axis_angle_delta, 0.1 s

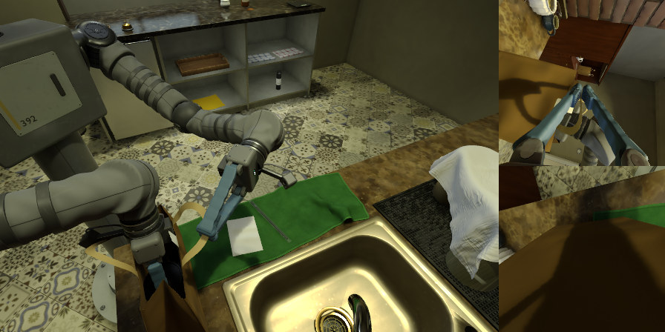R 612 -142 138, 16 -16 -97, -80 56 -22, 91. L 697 -70 304, 9 -98 -18, 2 -17 98, 1. Camera 889 -241 684, -38 62 -69, 86 51 -2

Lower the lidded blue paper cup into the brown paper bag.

right position: 0.1 0.1 0.0; rotation: -0.58 -0.82 -0.01 0.3; gripper: 8.0
left position: 0.0 0.0 0.0; gripper: 0.0
